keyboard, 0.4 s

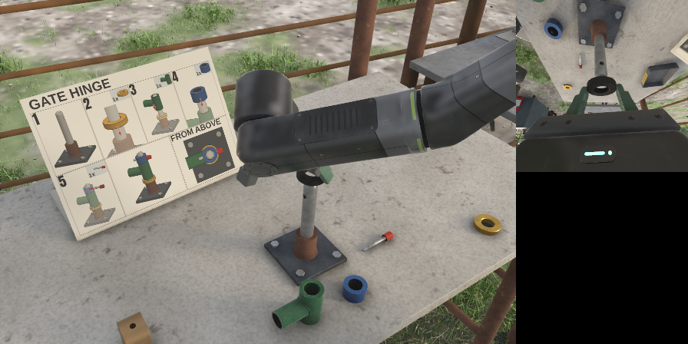R 94 524 667, 39 82 41, -73 0 69, 52. Camera 742, 0 62 78, 100 0 0

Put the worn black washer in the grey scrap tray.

> a4 f7 w62 q9 x10
